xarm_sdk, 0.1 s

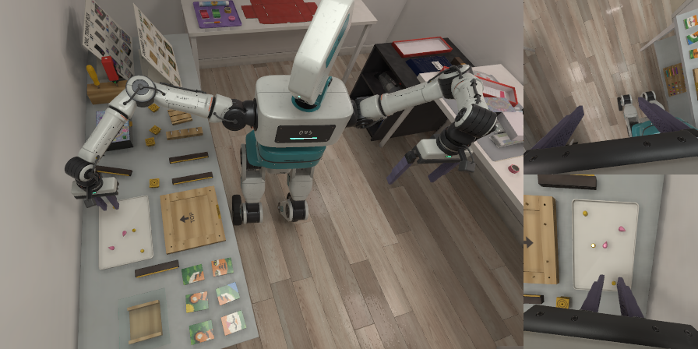R 260 -709 94, 0 0 -100, 7 -100 0, 31. L 379 276 425, 0 0 -100, 0 -100 0, 128. Base. Camera 756 -298 1121, -50 14 -85, 11 99 10
right.set_servo_cartesian([259.6, -708.9, 93.7, 179.9, -0.1, 3.9])
right.set_gripper_position(205)
left.set_servo_cartesian([378.6, 275.6, 424.9, -180.0, 0.0, -0.1])
left.set_gripper_position(850)
base.move(0.0, 0.0, 0.0)

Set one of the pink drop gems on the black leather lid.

right.set_servo_cartesian([299.9, -685.6, 83.9, 179.9, -0.2, -5.0])
right.set_gripper_position(225)
base.move(-0.1, 0.0, 0.0)
